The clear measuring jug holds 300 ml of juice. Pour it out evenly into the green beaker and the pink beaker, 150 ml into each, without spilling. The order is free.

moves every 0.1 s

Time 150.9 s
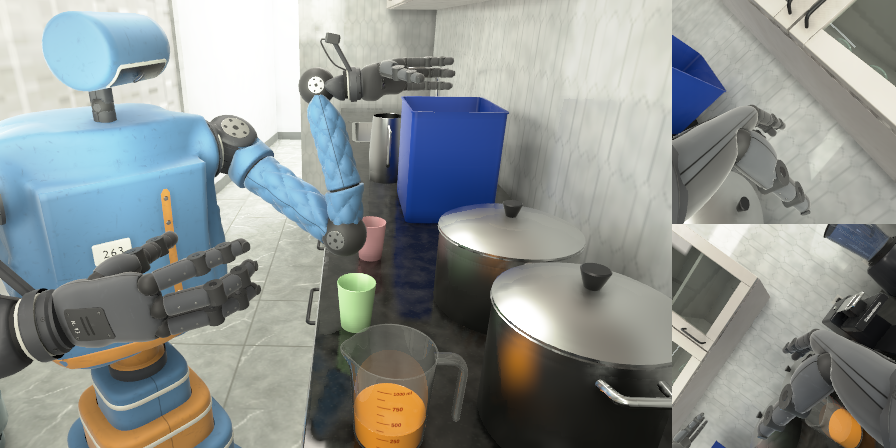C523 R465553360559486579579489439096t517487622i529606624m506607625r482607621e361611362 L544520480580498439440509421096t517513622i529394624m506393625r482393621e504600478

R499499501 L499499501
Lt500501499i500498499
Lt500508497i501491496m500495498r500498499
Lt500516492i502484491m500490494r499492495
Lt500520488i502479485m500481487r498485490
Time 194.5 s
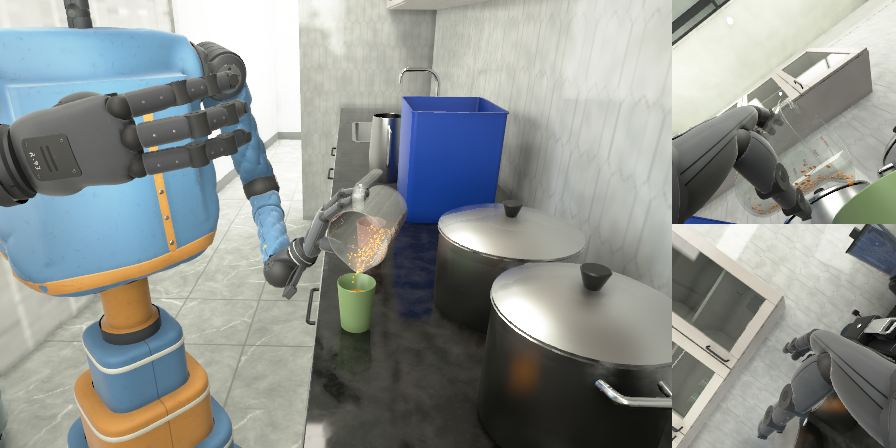C523 R465516359559486579579489439096t517487622i529606624m506607625r482607621e359568365 L514590464598488486513599505096t517517620i530388619m506391623r482393621e452597545

Li508518505m497510501r494507502
L499497501i508519505m497510501r494507501
L500495503497499501500i508518505m497510501r494507501
L501492504493500503500i508518505m497510502r494507501
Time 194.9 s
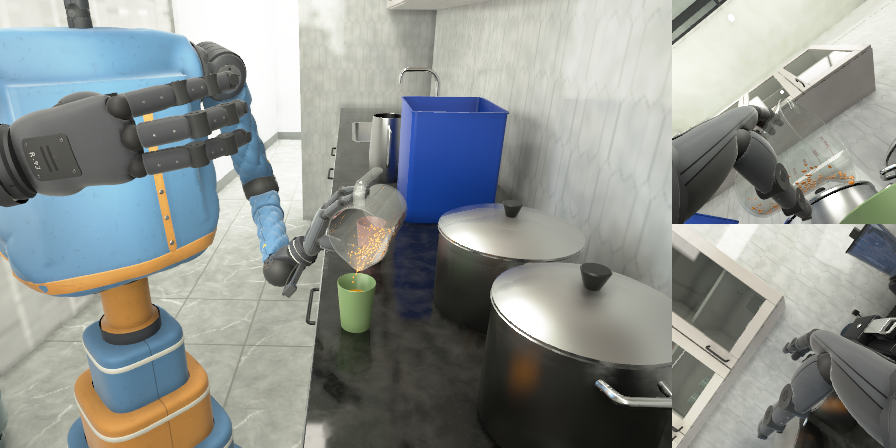C523 R465516360559486579579489439096t517487622i529606624m506607625r482607621e359568365 L514589465599489487511599501096t517517620i530389619m506391623r482393621e452597545

L501487504489501505500i508518505m497510502r494506502
L502484503486501507500i508518505m497510502r494505502
L502484501485502507500i508518506m497511502r494506502
L502484499484503507500i508518506m497511502r494508502
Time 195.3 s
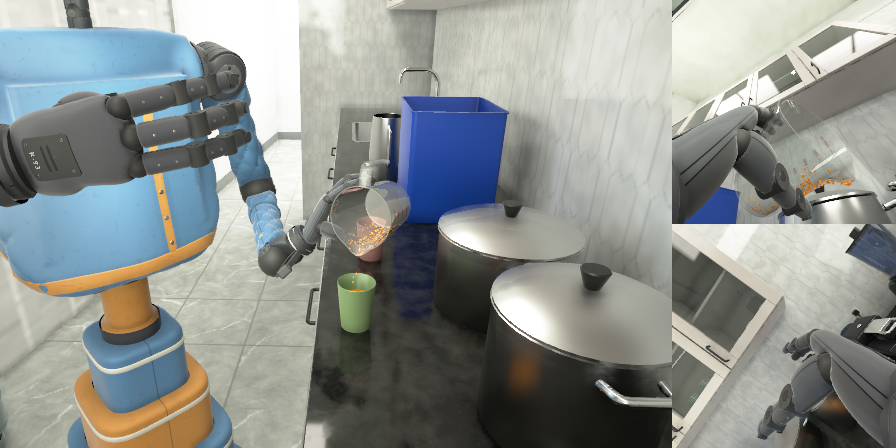C523 R465516359559486579579489439096t517487622i529606624m506607625r482607621e359568365 L516584465599497485500598480096t517517620i530388619m506391623r482393621e450598543

L501484496484503508500i508518506m497511502r494508502
L501485493484504508500i508518506m497511502r494507502
L500487490484505508500i508519505m497511501r494507502
L500489487485506508500i508519505m497510501r494507502
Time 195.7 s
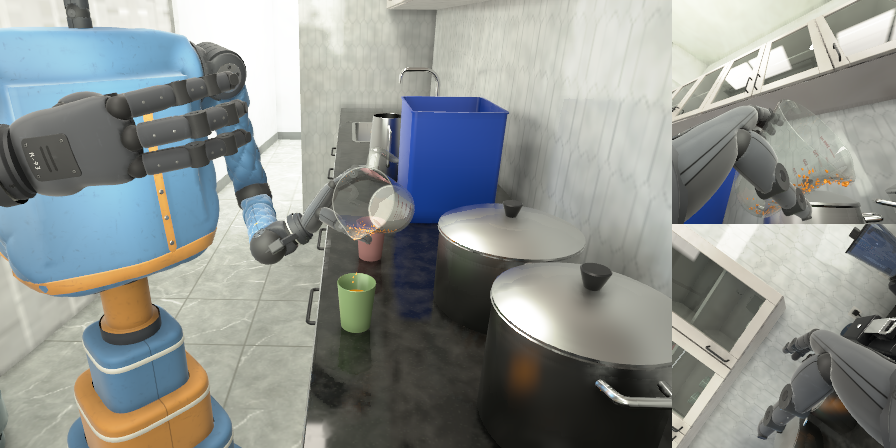C523 R465516359559486579579489439096t517487622i529606624m506607625r482607621e359568365 L516578461597506478485589457096t517517620i530388619m506391623r482393621e448600538

L500490484486508509500i508519505m497510501r494507502
L500491481486509509500i508518505m497510502r494507502
L500493478487509509500i508518505m497511502r494507502
L499494475487509509500i508518506m497511502r494507502
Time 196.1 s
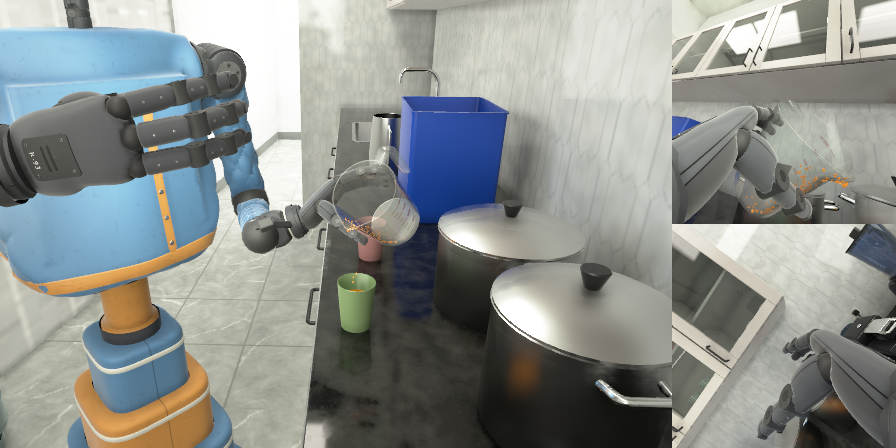C523 R465516359559486579579489439096t517487622i529606624m506607625r482607621e359568365 L517576451592513463466575443096t517517620i530389619m506391623r482393621e447602531

L499496473488510510500i508518506m497511502r494507502
L500497472489511510500i508518506m497511502r494507501e505501481
L500497471489511510500i508519506m497511502r494507501e515499483
L500498469490511511500i508519505m497511501r494507501e514499481
